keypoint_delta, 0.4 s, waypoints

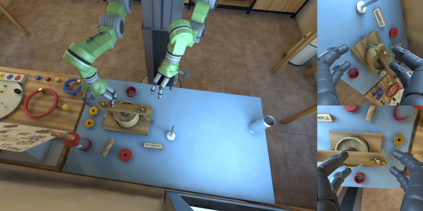R -257 650 308, -1 99 -17, -100 0 5, 80, tips 19 -48 147, 18 49 147, -18 48 147, -18 -48 147. L 18 635 361, -24 88 -40, -56 -46 -68, 80, tips 18 48 146, 18 -48 147, -18 -48 147, -18 48 146. Base. Camera 909, 0 91 40, 100 0 0

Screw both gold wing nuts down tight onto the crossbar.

done
